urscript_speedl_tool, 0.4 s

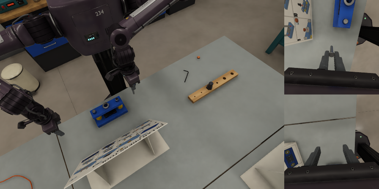R -480 734 278, 0 100 0, -50 0 86, 60. L -105 637 446, 1 100 0, -50 1 86, 14. Base. Camera 856, -7 85 53, 100 9 0

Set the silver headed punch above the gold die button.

speedl(in_tool([0.001, 0.000, 0.000, 0.00, 0.00, 0.00]), a=5) # right
rq_move(116) # right
speedl(in_tool([0.230, 0.063, 0.021, 0.00, 0.00, 0.00]), a=5) # left
rq_move(255) # left
set_base([0.000, 0.000, 0.000])
